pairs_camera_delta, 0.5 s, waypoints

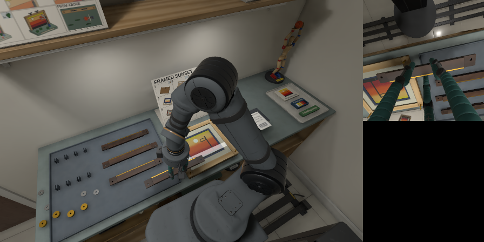R -23 224 777, -1 64 77, -55 64 -54, 48. Base. Head -26 50. Camera 824, 0 -64 -77

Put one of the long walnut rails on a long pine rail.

position x=+149 y=-51 z=+43 rotation rx=+0.4 ry=+0.1 rz=-0.7 grip=-10 | base forward=+0 left=+0 turn_left=+0.0 | head pan=+0.1 tilt=+0.0
